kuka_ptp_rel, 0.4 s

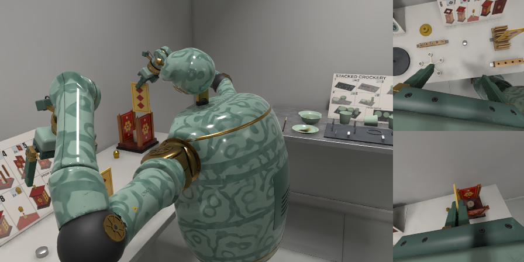R joints 122 65 -83 86 -126 85 -2, 657 -442 344, 72 -1 -69, -2 -100 0, 3. L joints 89 105 -22 139 -106 126 -23, 306 374 329, 43 0 -90, -32 -93 -15, 110. Torso joints 216. Base. Camera -250 817 649, 41 -85 -33, -90 -43 -2

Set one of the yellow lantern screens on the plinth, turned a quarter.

R: PTP_REL {A1 -2.27, A2 -9.55, A3 0.45, A4 -14.16, A5 0.99, A6 -3.67, A7 -3.26}
R: GRIP(0.0)
L: PTP_REL {A1 0.05, A2 0.03, A3 0.01, A4 0.02, A5 0.04, A6 0.01, A7 -0.01}
